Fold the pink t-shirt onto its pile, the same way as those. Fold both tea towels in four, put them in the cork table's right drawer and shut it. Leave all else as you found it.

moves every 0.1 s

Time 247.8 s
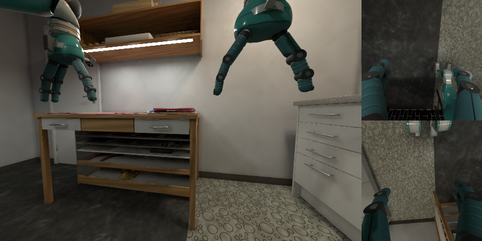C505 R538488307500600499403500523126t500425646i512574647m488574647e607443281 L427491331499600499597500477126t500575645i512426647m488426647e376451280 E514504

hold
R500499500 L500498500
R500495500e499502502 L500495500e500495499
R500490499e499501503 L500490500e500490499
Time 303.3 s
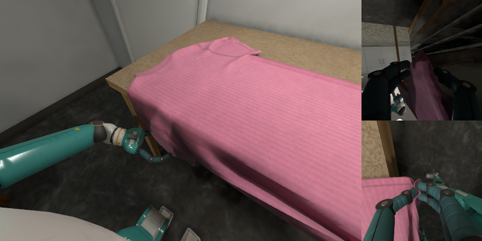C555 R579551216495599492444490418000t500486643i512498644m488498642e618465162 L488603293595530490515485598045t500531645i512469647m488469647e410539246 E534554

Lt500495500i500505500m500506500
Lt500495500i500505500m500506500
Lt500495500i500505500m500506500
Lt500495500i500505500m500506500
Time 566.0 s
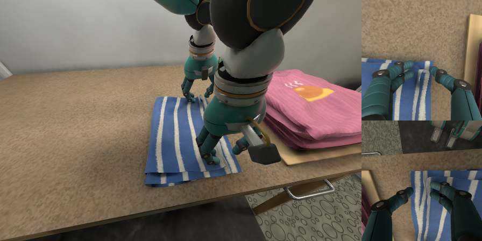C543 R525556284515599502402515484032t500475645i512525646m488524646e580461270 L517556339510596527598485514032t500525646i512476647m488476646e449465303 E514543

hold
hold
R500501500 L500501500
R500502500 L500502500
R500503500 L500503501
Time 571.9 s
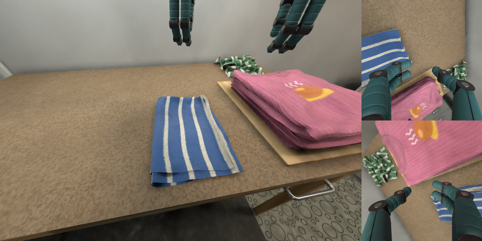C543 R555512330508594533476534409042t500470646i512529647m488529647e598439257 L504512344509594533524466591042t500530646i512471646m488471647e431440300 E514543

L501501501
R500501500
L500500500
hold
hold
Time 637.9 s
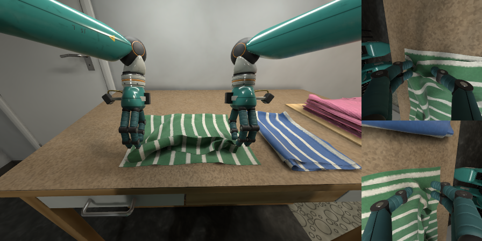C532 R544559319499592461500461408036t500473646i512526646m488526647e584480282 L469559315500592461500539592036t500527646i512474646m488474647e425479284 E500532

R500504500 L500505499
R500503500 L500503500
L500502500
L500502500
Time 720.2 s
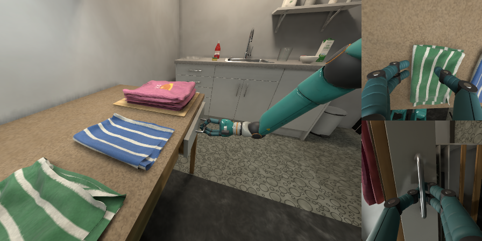C532 R531588378415524547521597488000t500497643i512502646m488500644e594508317 L406540265500600505535495594050t500534645i512467647m488467647e398458191 E454532

R525501490
R525502490
R525502489
R525502489
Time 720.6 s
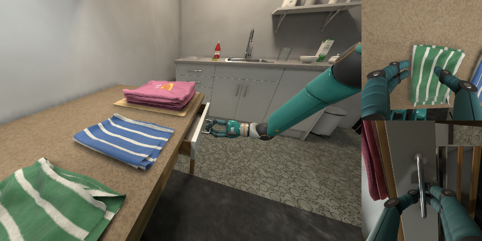C532 R538588375415524547521597489000t500497643i512502646m488500644e598507316 L406540265500600505535495594050t500534645i512467647m488467647e398458191 E454532

R525502489
R525502489
R525502489
R525502488
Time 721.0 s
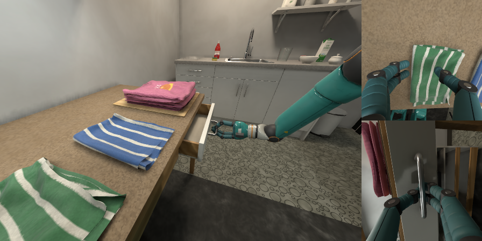C532 R545588373415524547521597489000t500497643i512502646m488500644e601506315 L406540265500600505535495594050t500534645i512467647m488467647e398458191 E454532

R525502488
R525502488
R525502488
R525502488
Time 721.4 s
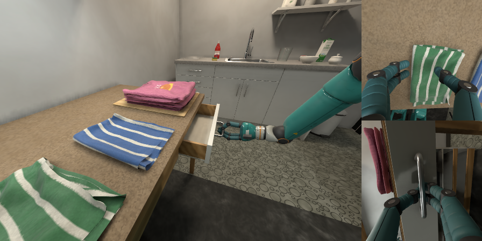C532 R552588370415524547521597489000t500497643i512502646m488500644e604506313 L406540265500600505535495594050t500534645i512467647m488467647e398458191 E454532

R525502488
R525502487
R525502487
R525502487
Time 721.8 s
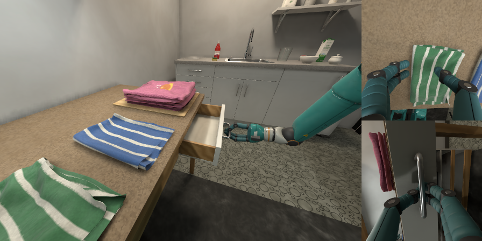C532 R559588368415524547521597489000t500497643i512502646m488500644e606505311 L406540265500600505535495594050t500534645i512467647m488467647e398458191 E454532

R524502487
R524502487499500499500
R523502487
R518502489
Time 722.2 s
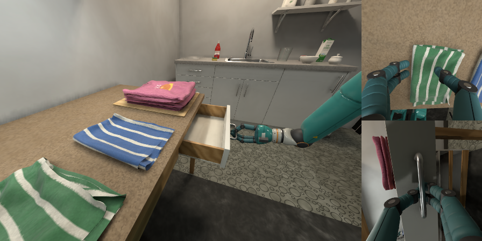C532 R566588365415524547521597488000t500497643i512502646m488500644e608505310 L406540265500600505535495594050t500534645i512467647m488467647e398458191 E454532

hold
hold
hold
R509502493
R511502493
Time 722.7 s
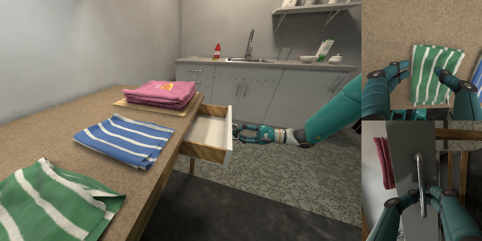C532 R567588365415524547521597488000t500497643i512501646m488500644e609505309 L406540265500600505535495594050t500534645i512467647m488467647e398458191 E454532

R513502493500499499500
R515502493500498499500
R515502493
R514502494499500499500
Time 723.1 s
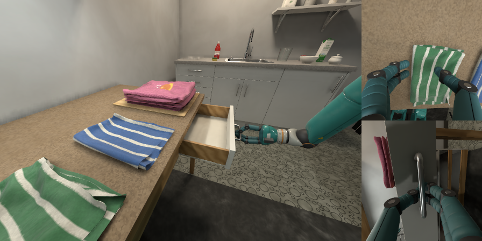C532 R570588364414524545521597489000t500497643i512501646m488500644e609506309 L406540265500600505535495594050t500534645i512467647m488467647e398458191 E454532

R514502494
R514502494
R515502493
R515501493
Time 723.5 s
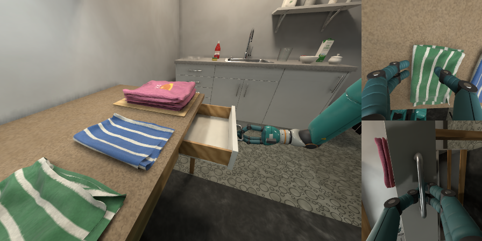C532 R572588363414524545521597489000t500497643i512501646m488500644e609507308 L406540265500600505535495594050t500534645i512467647m488467647e398458191 E454532

R515501494
R515502494
R514502494
R514501494
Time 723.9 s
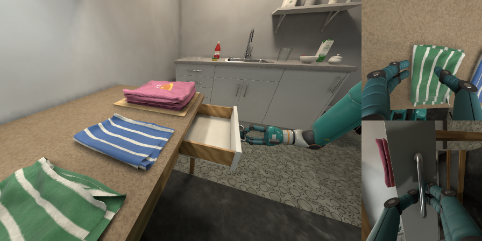C532 R574588363414524545521597489000t500497643i512501646m488500644e610507308 L406540265500600505535495594050t500534645i512467647m488467647e398458192 E454532

R515501494
R515501494
R515501494
R515501494
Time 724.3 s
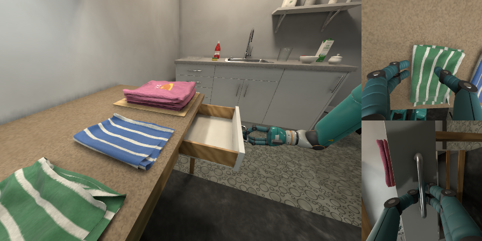C532 R577588362414524545521597489000t500497643i512501646m488500644e611507307 L406540265500600505535495594050t500534645i512467647m488467647e398458191 E454532

R515501494
R514501495
R514501495
R514501495
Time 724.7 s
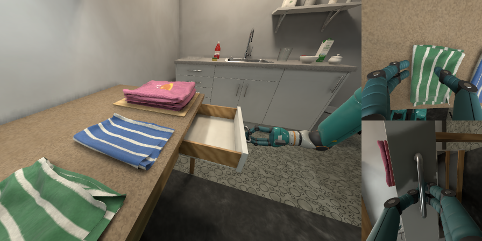C532 R579588361414524545521597489000t500497643i512501646m488500644e611508306 L406540265500600505535495594050t500534645i512467647m488467647e398458191 E454532

R515501494
R515501494
R515501495
R514501495
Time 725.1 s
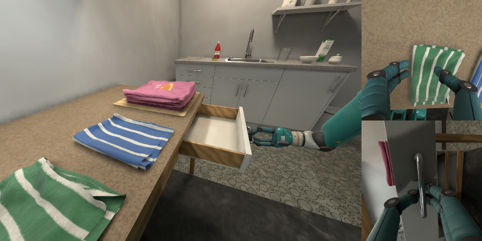C532 R582588360414524545521597489000t500497643i512501646m488500644e612508305 L406540265500600505535495594050t500534645i512467647m488467647e398458191 E454532

R515501495
R515501495
R515501495
R514501495
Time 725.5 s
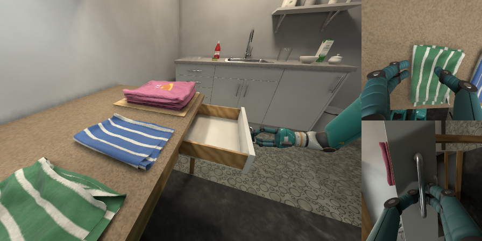C532 R584588360414524545521597489000t500497643i512501646m488500644e612509304 L406540265500600505535495594050t500534645i512467647m488467647e398458192 E454532

R514501495
R514501495
R515501495
R515501495
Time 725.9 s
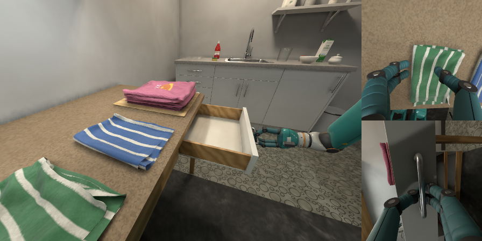C532 R586588359414524545521597489000t500497643i512501646m488500644e612510303 L406540265500600505535495594050t500534645i512467647m488467647e398458192 E454532

R515501495
R515501495
R514501496
R514501496
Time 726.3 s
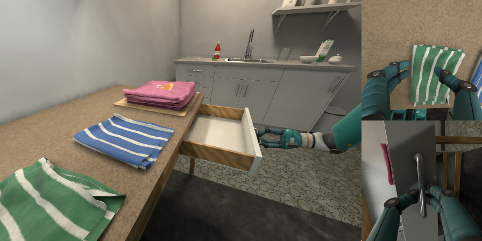C532 R589588358414524545521597489000t500496643i512501646m488500644e613511302 L406540265500600505535495594050t500534645i512467647m488467647e398458192 E454532

R514501496
R515501496
R515501496
R515501496
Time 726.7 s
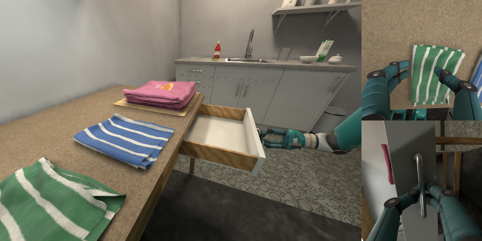C532 R591588357414524545521597489000t500496643i512501646m488500644e613512301 L406540265500600505535495594050t500534645i512467647m488467647e398458192 E454532

R515501496
R515501496
R514501496
R514501496
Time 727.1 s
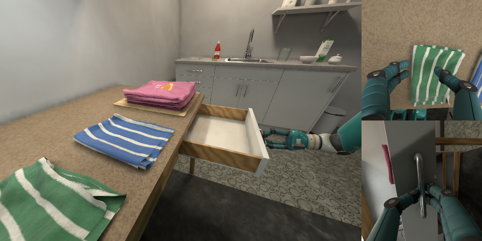C532 R593588356414524545521597489000t500496643i512501646m488500644e613514300 L406540265500600505535495594050t500534645i512467647m488467647e398458192 E454532

R515501496
R515501496
R514501496
R514501496
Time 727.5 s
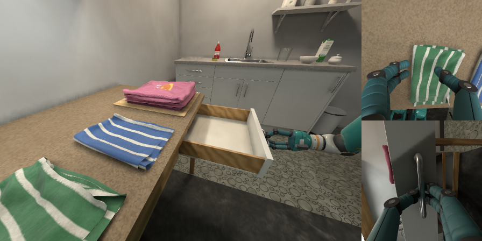C532 R596588356414523545521597489000t500496644i512501646m488500644e613515298 L406540265500600506535495594050t500534645i512467647m488467647e398458192 E454532

R514501496
R514500496
R514500496
R515501497
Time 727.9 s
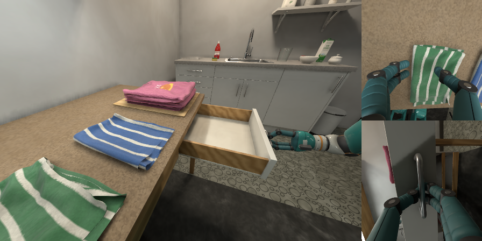C532 R598588355414523545521597489000t500496644i512501646m488500644e613517296 L406540265500600505535495594050t500534645i512467647m488467647e398458192 E454532

R514501497
R499500500500500500500t500525483
hold
hold
